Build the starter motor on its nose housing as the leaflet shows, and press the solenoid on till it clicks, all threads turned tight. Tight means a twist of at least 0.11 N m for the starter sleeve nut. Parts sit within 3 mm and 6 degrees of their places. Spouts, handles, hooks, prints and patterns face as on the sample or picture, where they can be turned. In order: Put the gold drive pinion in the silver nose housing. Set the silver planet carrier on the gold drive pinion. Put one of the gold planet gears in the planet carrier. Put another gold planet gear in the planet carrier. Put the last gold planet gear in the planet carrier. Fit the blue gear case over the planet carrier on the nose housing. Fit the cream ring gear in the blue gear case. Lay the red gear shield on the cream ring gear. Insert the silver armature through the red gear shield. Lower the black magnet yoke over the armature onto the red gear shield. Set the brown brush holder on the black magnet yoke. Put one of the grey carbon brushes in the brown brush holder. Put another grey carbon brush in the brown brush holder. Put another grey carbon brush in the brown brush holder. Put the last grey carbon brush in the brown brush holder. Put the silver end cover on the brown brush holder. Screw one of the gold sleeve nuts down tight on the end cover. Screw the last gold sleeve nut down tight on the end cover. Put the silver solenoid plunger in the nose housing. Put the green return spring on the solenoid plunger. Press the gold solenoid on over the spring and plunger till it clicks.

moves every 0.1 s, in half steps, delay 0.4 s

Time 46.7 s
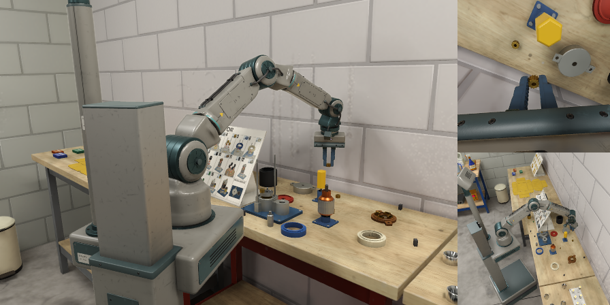C512 R591582589504598517402501519015e520495537

R422458455499462502500
R423466453499462502500
R423472453499462502500
R422478455500462500500
R422484455500462500500
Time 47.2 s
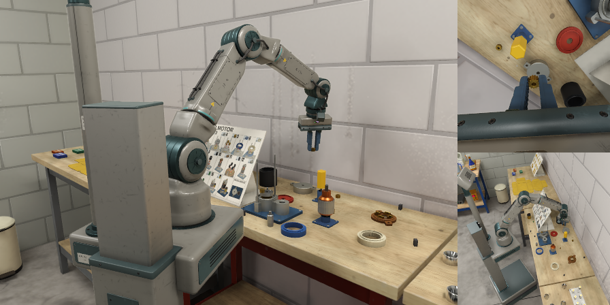C512 R573569579499598518401501489015e507475524

R422490455500462500500
R422498455499462502500
R425510454499462502500
R426524455499464502500
R438544463500470500500
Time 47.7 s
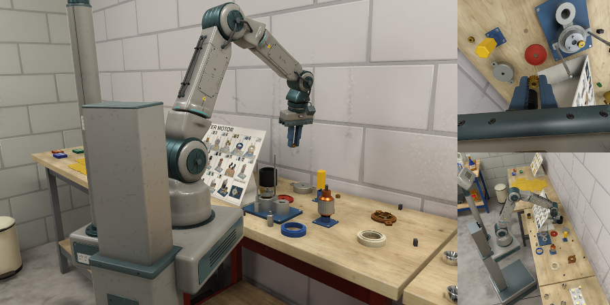C512 R552564567493598516410501456015e495464510

R457564474500478500500
R478582485500488500500
R492596494
R498592499
R500578500e536526543
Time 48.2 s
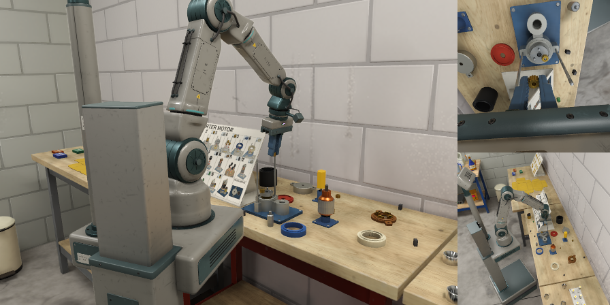C512 R534575556488598513428501431015e489461504

R500556500500500500500e525522534
R498536499e518514519
R500518500e512508508
hold
R500502500
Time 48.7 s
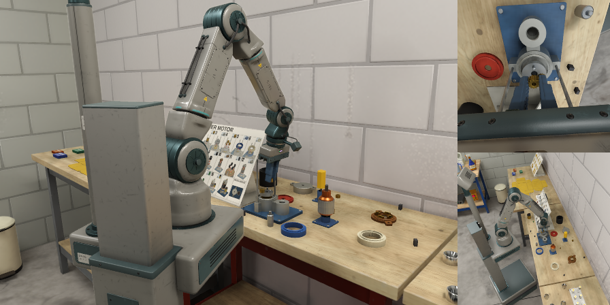C512 R534594556488598513429500430015e499467514

hold
hold
R500502500
R500504500
R500508500
R500510500
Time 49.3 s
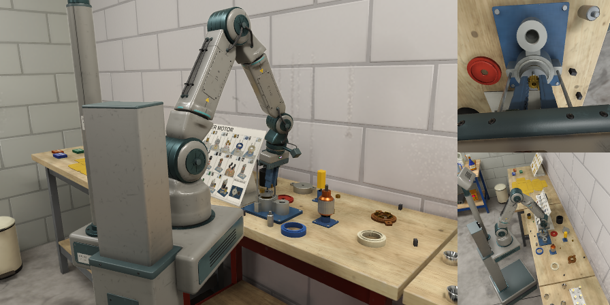C512 R534597556488598513429500430015e501468515

R500510500
R500508500
R500508500
R500510500
R500510500
